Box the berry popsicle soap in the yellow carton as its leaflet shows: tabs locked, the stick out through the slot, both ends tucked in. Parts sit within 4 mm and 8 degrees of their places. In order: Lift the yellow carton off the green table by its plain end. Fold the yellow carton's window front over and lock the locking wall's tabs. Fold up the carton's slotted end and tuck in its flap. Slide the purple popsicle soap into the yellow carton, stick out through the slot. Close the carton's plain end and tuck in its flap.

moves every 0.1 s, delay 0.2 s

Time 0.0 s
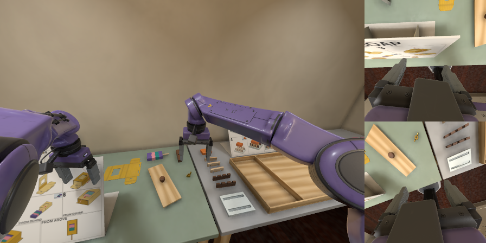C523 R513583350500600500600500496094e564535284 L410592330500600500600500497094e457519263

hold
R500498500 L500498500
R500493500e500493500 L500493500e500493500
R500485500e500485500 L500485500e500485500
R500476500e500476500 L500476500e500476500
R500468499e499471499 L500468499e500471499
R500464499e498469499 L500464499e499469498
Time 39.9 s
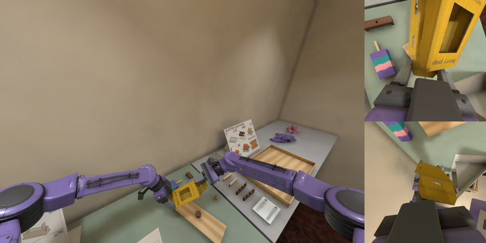C523 R510626358414550489529532410001e597575293 L489650351550587506512500401065e402575296

R502506512484510498500
R501505511488507498500
R501504510490506499500
R502505508489507499500
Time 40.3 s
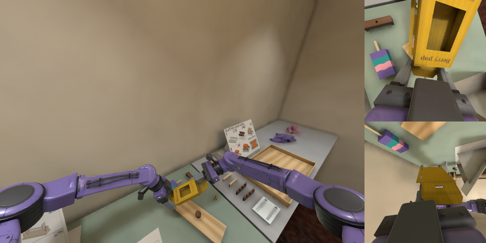C523 R511629361414550489519512402001e594576295 L489650351550587506512500401065e402575296

R502504505490506499500
R501503503493505499500
hold
hold
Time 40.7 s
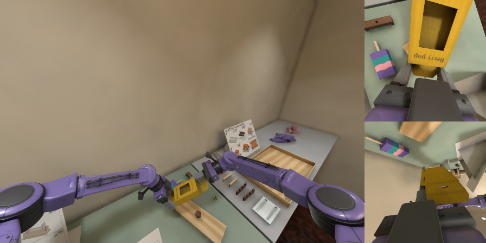C523 R512630363414550489513501401001e592577296 L489650351550587506512500401065e402575296

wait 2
R501501500
R501502500
R502503498
R502502497
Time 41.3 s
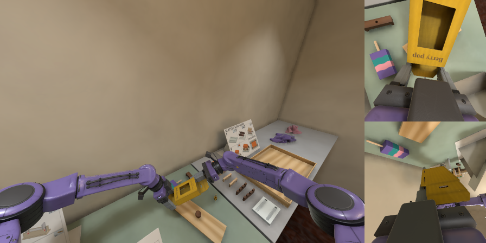C523 R512630364414550490512500401001e592576296 L489650351550587506512500401065e402575296

R501502496
R501501495
R501501495
hold
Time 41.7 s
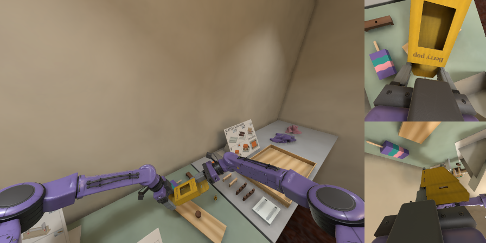C523 R512631363414550490512500401001e593576296 L489650351550587506512500401065e402575296

R500501498
R500501501
hold
hold
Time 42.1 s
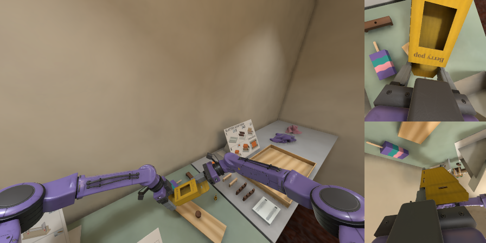C523 R512631362414550491511501401001e593576296 L489650351550587506511500401065e402575296

hold
hold
R500501499
hold
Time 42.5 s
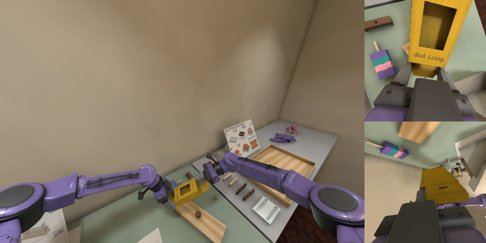C523 R512631363414549490512500401001e593577296 L489650351549587506511500401065e402575296

R500501499500500499510
R500501499500500499509
R500498500
R503496500
R507494501
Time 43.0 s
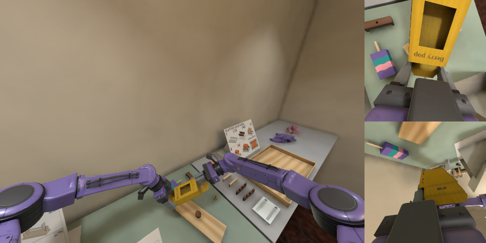C523 R512631362414550490512500401010e593576296 L489650351550587506512500401065e402575296

R517489502
R526484503
R533480504
R535480504
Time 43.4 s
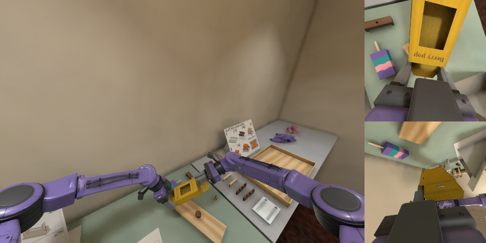C523 R516629363414550490512500401010e595575295 L489650351550587506512500401065e402575296

R527485502
hold
hold
R501499500
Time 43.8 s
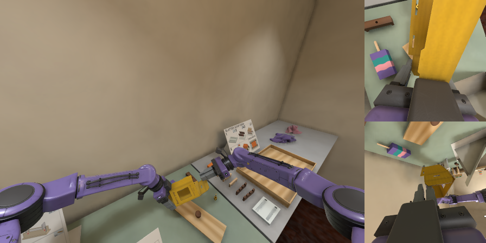C523 R524624364414550490511501401010e597573293 L489650351550587506512500401065e401575296

hold
hold
R500491499 L500499500
R501481497501499500500
R503471490509495497500 L500499502501502502500
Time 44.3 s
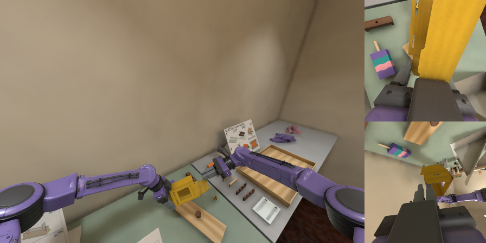C523 R525623364414550490512500401010e598573293 L489650351550587506512500401065e402575296

R505467481518489494500e518477483 L499500503502504505500
R507474472527483491500 L498501503503506507500
R508485467532478489540 L497503503503507508500
R507498464534475488540 L496505503503508509500
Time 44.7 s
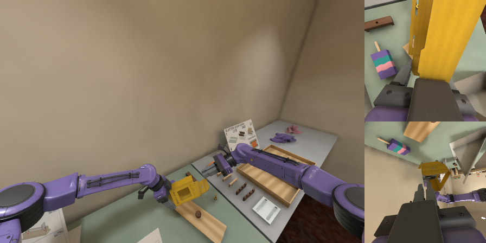C523 R526616361416554490517509402010e602567288 L489650352548588506510501400065e403574297

R505507464535473487540 L495507502503508509500
R503515464534471487540 L494509501503509509500
R502520465532470487500 L492509500503509509500
R501524465531469487500 L491510498503509509500
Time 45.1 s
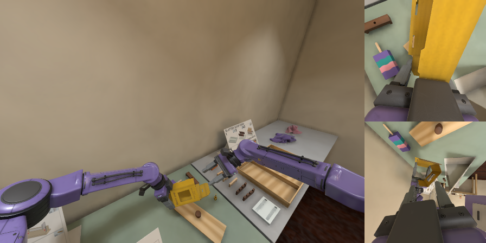C523 R528614351426567492543538418064e608562282 L488651353540591505501505400065e406573298

R500527466529468487500e511499489 L491510496502509509500
R498529467528467486500e508501492 L490511495502509509500
R497531468527466486500 L489512494502509509500
R495533469525465485500 L488513493502509509500
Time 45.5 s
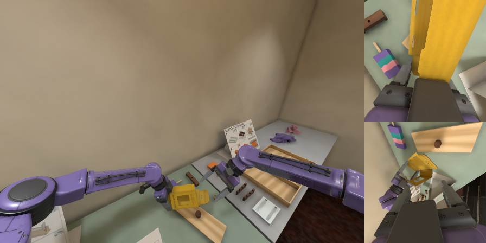C523 R528622340438578494570552451080e612561278 L485654352532595504492507401065e408573299

R494535470524464485500 L487513491501509509500
R492536471522463485500 L486514490501509509500
R490538472520462485500e489501512 L485515489501509509500
R489539474518461485500 L485516488501509509500
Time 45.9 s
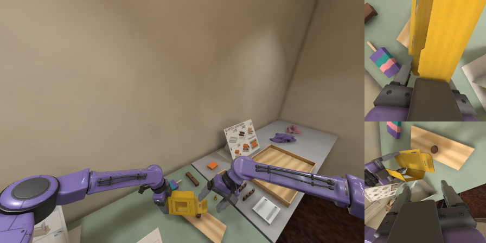C523 R527631331452588496588547494080e612560278 L482658350524597503482508402065e409572299

R488541475517460485500 L484517487500509509500
R487542477515460485500 L483518486500509509500e498505500
R486544478514459484500 L483520485500509509500e498505500
R484545480512460484500 L482522484500509509500
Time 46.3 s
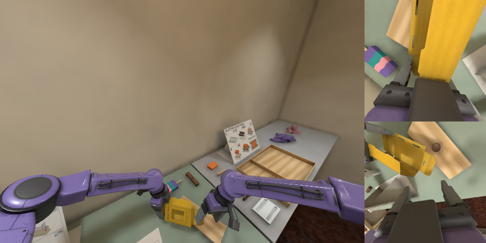C523 R524643323468595498587531538080e606561283 L477663346515599502472506404065e409572299

R483546482510460484500e461510529 L482524484500509508500
R484545485508463486500 L483526484499509508500
R486544488506467487500 L486527486499508506500
R489540491504475491500 L489527489499506505500
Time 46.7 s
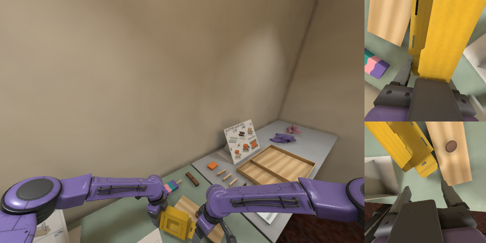C523 R519657318484599500567511573080e595564292 L472670342506600501463503407065e408574300

R492535494503483493500 L492526491
R495527497e485514509 L495522494500502502500
R497519498e491512506 L497517497
R498511499 L499510499
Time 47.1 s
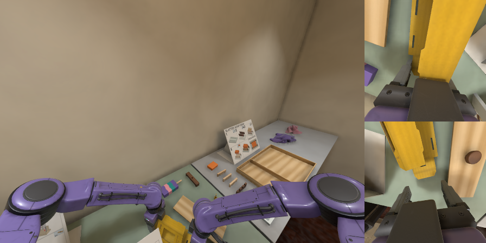C523 R516669315495600502546501589080e586568297 L469678338501600500457500410065e409577300

hold
hold
hold
hold
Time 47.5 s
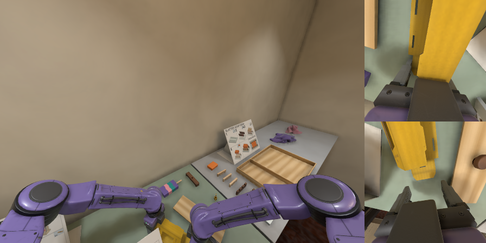C523 R515673315495600502544500590080e585570298 L468681338500600500456500410065e410578301

L500500499500500500511
L499499499
L500494499
L500487499
L504474498499500497500e490489494
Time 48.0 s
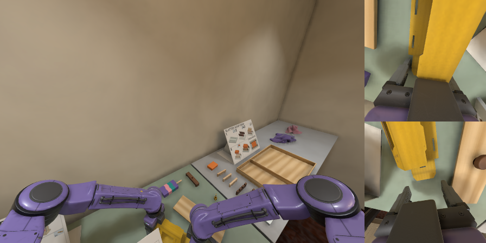C523 R515673314495600502544500590080e585570298 L468681338500600500456500410076e410578300

L508464496497500493500e486489492
L517460492493500485500e478494488
L524463488489500478479e475503487
R500500500 L531473485486500472500e476515488
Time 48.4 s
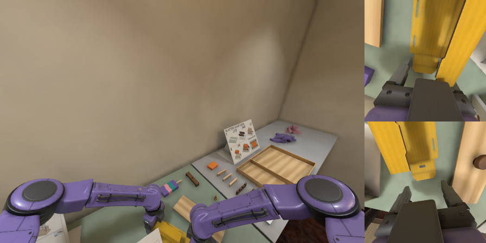C523 R515673314495600502544500590080e585570298 L469674337504600499456501410076e406575298

L534483484484500470500e478525489
L533495485485500470500
L530505486486500473500
L522513489490500479500
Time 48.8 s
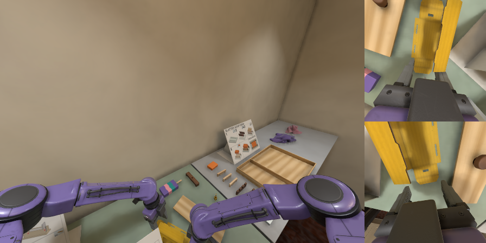C523 R515673315495600502544500590080e585570298 L478665333530594485456500410055e400580295

L515518492493500485500
L508517496
L504514498
L502509499499500498500
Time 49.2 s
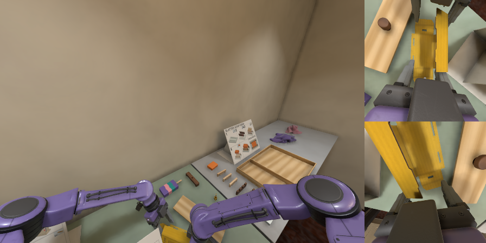C523 R515673315495600502544500590080e585570298 L485669329549584476456500410055e399589295

hold
hold
hold
hold
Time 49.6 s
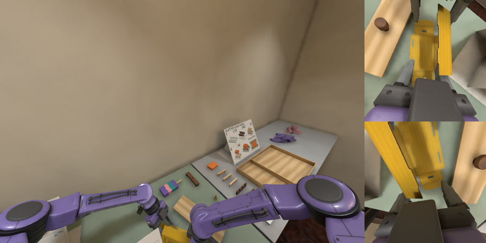C523 R515673315495600502544500590080e585570298 L486672329551582475456500410055e399590295

L500501500
L500503500
L500505500
L500507500
L500507500
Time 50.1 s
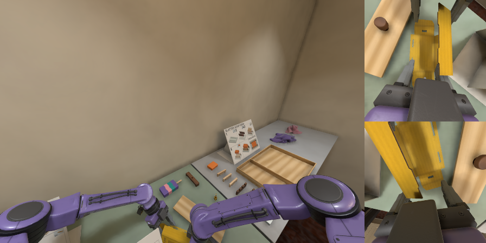C523 R515673315495600502544500590080e585570298 L486672329552582475456500410055e399591295

hold
hold
hold
L500500499
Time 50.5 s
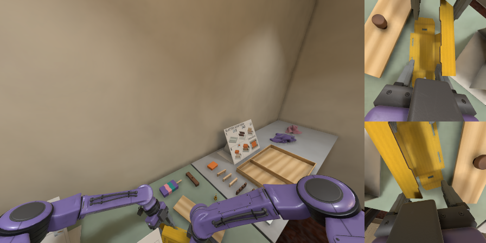C523 R515673315495600502544500590080e585570298 L486674329552582475456500410055e400592295

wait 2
L500501500
L500503500
L500506500
L500507500
L500507500
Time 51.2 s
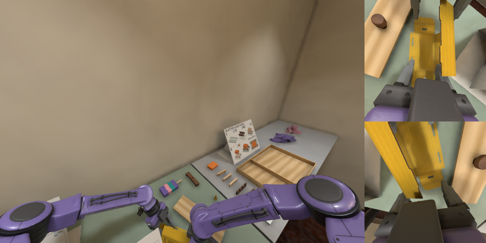C523 R515673315495600502544500590080e585570298 L486675329552582475456500410055e400592295

hold
hold
hold
hold
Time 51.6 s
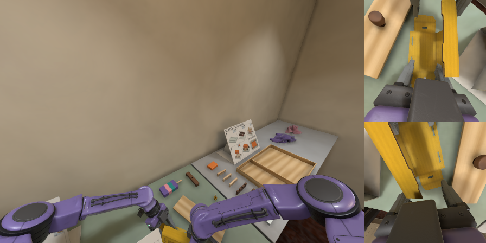C523 R515673315495600502544500590080e585570298 L486677329552582475456500410055e400593295

hold
L500502500
L500505500
L500507500
L500507500
L500505500
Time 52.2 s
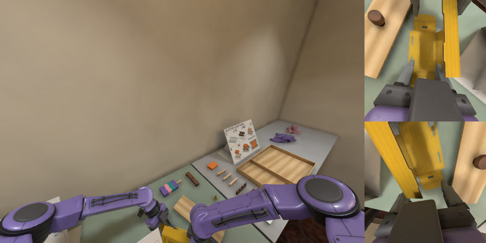C523 R515673315495600502544500590080e585570298 L486677329551582475456500410055e401593295

hold
hold
L500503500
hold
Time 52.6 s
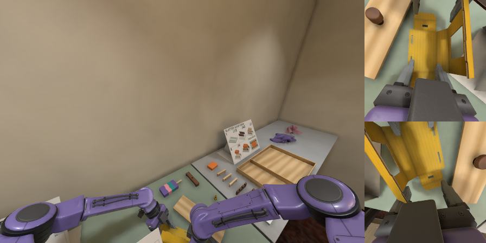C523 R515673315495600502544500590080e585570298 L486678329551582474456500410055e401594296

hold
L500503500
L500504500
L500505500
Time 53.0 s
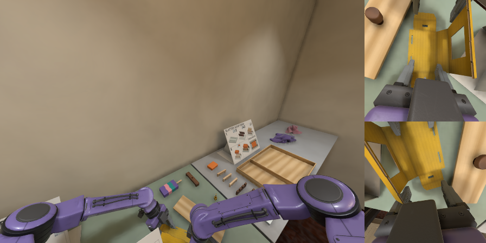C523 R515673315495600502544500590080e585570298 L486678329551582474456499410055e401594296

L500506500
hold
hold
R500494501500500500464 L500502501501497502500
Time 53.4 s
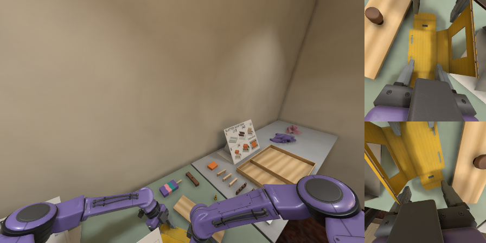C523 R515673315495600502544500590080e585570298 L486678330552582474456500410056e401594296

R500487502500500501500 L499498501503494505500
R500473505499501504500 L495493503505491510500
R500462507498502508500 L491488504507489515500
R499453510498503513500e535489482 L486486505509490520500
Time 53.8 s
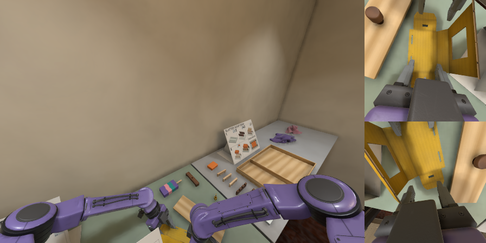C523 R515671315495600502544500590044e586568297 L486678329550583477459500409055e401591296

R499449512497503517500e540494479 L483489506510493523525
R499448515497504519500e543500477 L482495506509496525500
R500447518496504520500 L482500507509498525500
R499448520496505521500 L483506507508499524500
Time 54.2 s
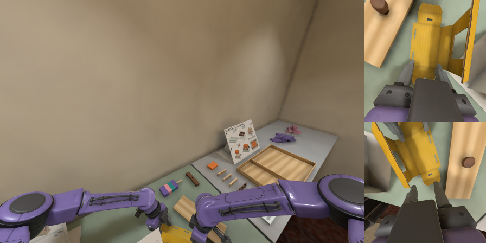C523 R515658317483598500546508588044e597566292 L482675331535593488467500405076e403580298

R499450520495505521500 L485510506507500522500e529483511
R499455518495505520500 L489512504506500518500
R500461515496504517500 L493512503505500514500
R500470512497503513500 L497511501504500510500
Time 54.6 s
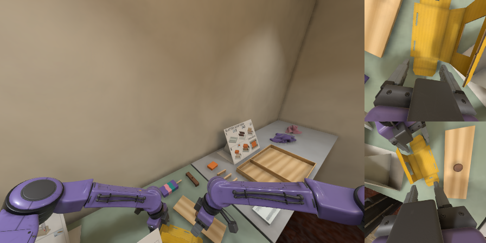C523 R514642323462593497548522585044e607567285 L477677332511599496468500405080e412574301

R500479509498502509500 L499509500
R499488505498501506500
hold
hold
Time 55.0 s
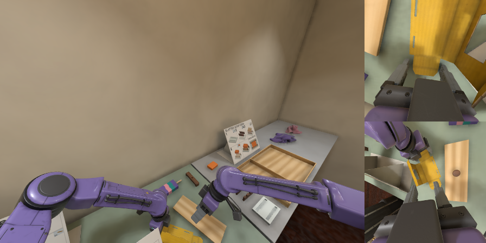C523 R514633327450586496547531583044e610568283 L476680333501600500468501405080e416573303

R500500500
hold
L500500500
hold
L499501500500498500500
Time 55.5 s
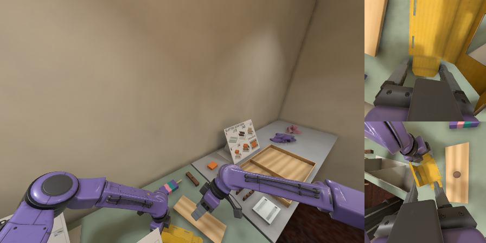C523 R514632327448585495546533582044e610568282 L476680333500600501468501405080e417573303

L498502499500496500500
hold
L499502499
hold
hold
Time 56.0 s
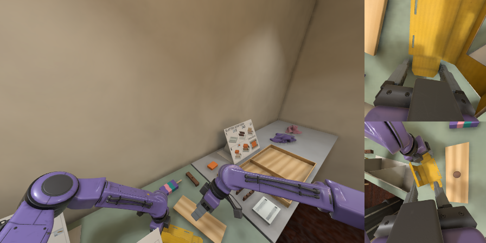C523 R514632327448585495546533582044e610568282 L475681333500600501471501404080e417573303

L500501500500499500482
hold
hold
L500501501500500500500
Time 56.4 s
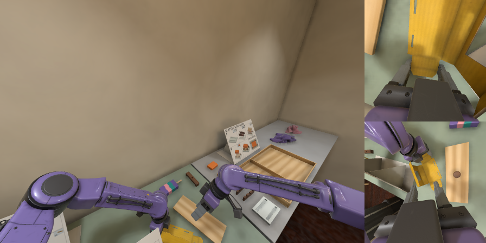C523 R514632327448585495546533582044e610568283 L475681333500600500472500404065e417573303

hold
L500501501500500500495
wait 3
R500494503499501503500 L501492501
R500486507498502507500 L502483502501499499500
R501473514495504513500 L506466507501496494500
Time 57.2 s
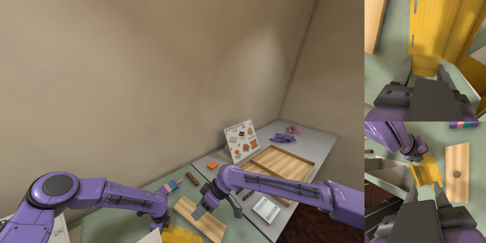C523 R514632327448585495546533582044e610568283 L475681333500600500472500404065e417573303

R501461520493505519500e511514493 L511453513501491488500e477483488
R502454524491506524500 L517446521500486481500e471488486
R501451526490507526500 L522445528500482476500e470495486
R502456525489506525500 L525450534499480473500e474504489
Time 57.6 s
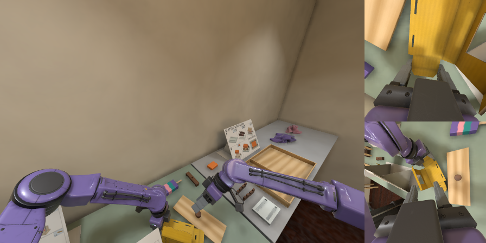C523 R514622332435575493543545578044e613571281 L478669336509600501479503402065e412568300

R502461523490506524500 L527455536498480472500e477510491
R502471519491504520500 L524463533497481473500
R502479515492504517500 L520470528496484476500
R501489510494502512500 L514480520497488482500
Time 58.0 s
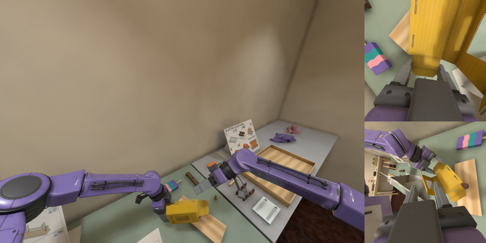C523 R515610339418556490535563570044e615576280 L485655346535594504500504400065e405570297

R501496507 L509487513498492488500
R500500503498501503500
hold
R500500500 L501499501
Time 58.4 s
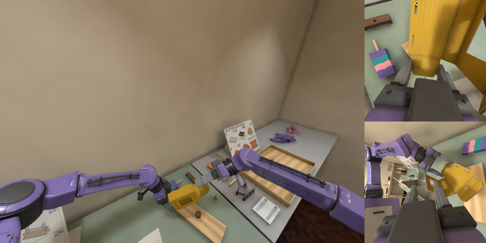C523 R515608342412547489529569566044e614579281 L489650351549587506512501401065e403573296

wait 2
L500500500
hold
R499502500501498501500
R497504500503497502500
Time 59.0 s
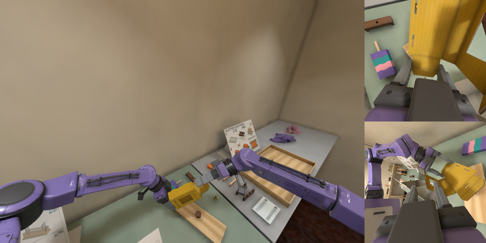C523 R515608342412547490530570565044e614579281 L489650351550587507512501401065e402573296

R491507499
R486509498
R481511497
R480511497500499500469
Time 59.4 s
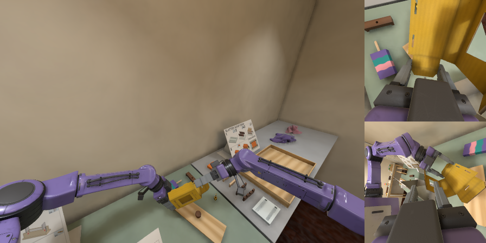C523 R514610342412546488527569568044e613580282 L489650351549587507512501401065e402573296

R482509497
R486507498
R491505498
R494503499
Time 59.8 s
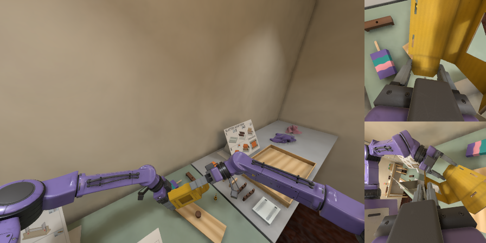C523 R508612341412546488526569568013e611581284 L489650351550587507512501401065e403573296

hold
hold
hold
hold
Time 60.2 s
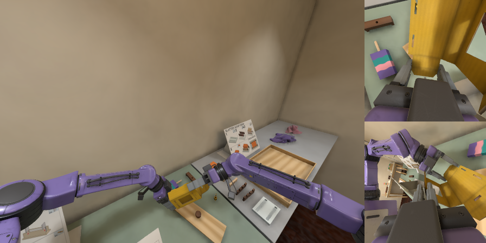C523 R507613341412546488526569568013e610581285 L489650351549587507512501401065e402573296

R500500500500500500497
hold
R500500499500500500497
hold
R500500499500500500497
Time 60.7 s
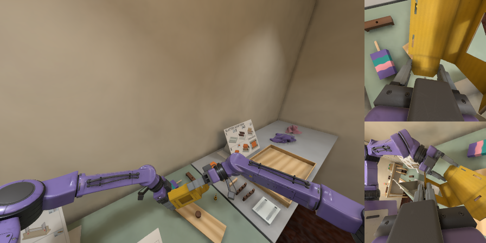C523 R507613341412546488526569568002e610581285 L489650351549587507512501401065e402573296

hold
R500501503494503500500
R500502508483509498500
R500504512472515497500
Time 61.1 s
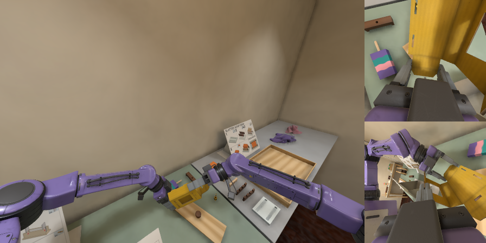C523 R507613341412546488526569567001e610581285 L489650351549587507512501401065e402573296

R500505515465518495500e490494508
R501506516462520495500
R502507516462520495500
R502508515461520494500
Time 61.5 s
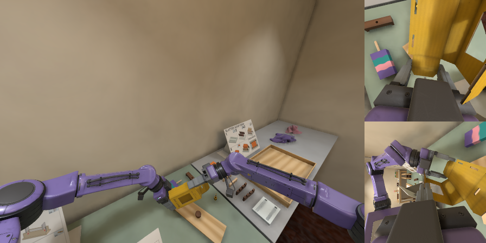C523 R507614344412545488536582543001e609580286 L489650351549587507512501401065e402573296

R503508515461520494500
R503510517461521494500 L501498499501501499500
R504513519462523493500
R505515520462524493500
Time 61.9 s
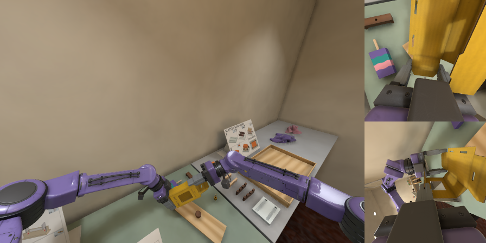C523 R507616348412544484545589495001e604577289 L489651352548587505514497401065e403573297

R504514516462522493500e490498506
R505514513461521494500e490499506
R506515513461520494500
R507516512461520494500
